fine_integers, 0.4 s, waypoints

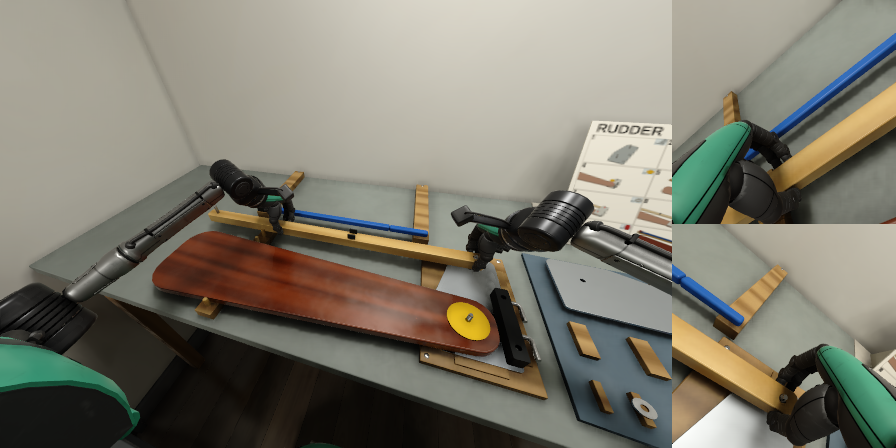R 548 -161 50, 0 0 -100, 100 -2 0, 25, tips 15 27 125, 24 67 125, 6 67 125, -10 43 56, -22 42 50. L 550 316 48, -1 0 -100, -100 2 1, 25, tips 15 -26 124, 23 -66 125, 6 -66 125, -10 -43 56, -22 -41 51. Base. Head 17 33. Camera 143 26 441, 73 25 -64, 29 -96 -4
54752,-16053,5029,-22426,-21997,1,2460,1540,2718,12461,2381,6657,12543,635,6699,12502,-982,4263,5560,-2227,4202,5041,54953,31558,4764,21930,-22467,-104,2474,1514,-2604,12422,2342,-6589,12530,590,-6565,12506,-1036,-4309,5563,-2186,-4149,5083,0,0,0,2970,5676

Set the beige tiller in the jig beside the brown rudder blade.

54689,-16030,3719,-22441,-21994,-17,968,1910,4894,11829,2238,5537,12236,621,5671,12127,-994,4245,5583,-2181,4162,5073,54886,31480,3552,21925,-22482,-87,976,1724,-4692,11804,2227,-5551,12230,555,-5534,12099,-1059,-4343,5540,-2143,-4145,5080,8,3,0,2959,5682
